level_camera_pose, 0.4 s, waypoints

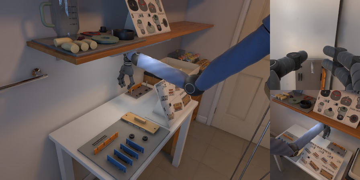R -32 607 1235, -4 100 6, -79 -6 61, 30, tips 0 -27 176, 15 26 178, -15 26 178. Base. Camera 732, 3 46 89, 100 -6 0
R492652559496600506421494561030t500500500i500500500m500500500 B500500500

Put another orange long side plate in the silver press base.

R471644523463586534430450551031
